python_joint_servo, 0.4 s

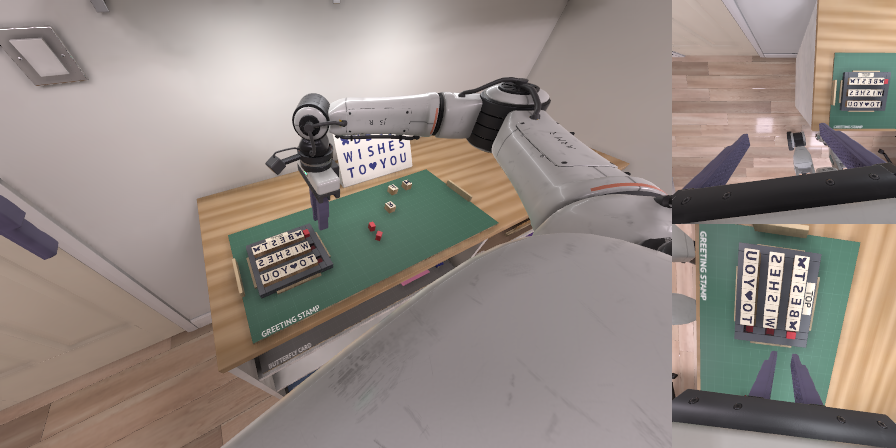R joints 90 48 -93 97 -90 87 -31, 483 -243 72, 0 0 -100, 99 -17 0, 26. L joints 124 41 -98 94 -63 102 -125, 440 200 297, 0 0 -100, 0 -100 0, 128. Torso joints 324. Base. Camera 135 -46 492, 55 -39 -74, -58 -82 0
right.servo_j([1.575, 0.836, -1.630, 1.701, -1.577, 1.515, -0.534])
right.gripper.move(0.026)
left.servo_j([2.164, 0.708, -1.715, 1.647, -1.101, 1.779, -2.185])
left.gripper.move(0.128)
torso.move(0.324)
base.move(0.000, 0.000, 0.000)

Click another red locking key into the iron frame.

right.servo_j([1.564, 1.122, -1.617, 1.830, -1.583, 1.523, -0.634])
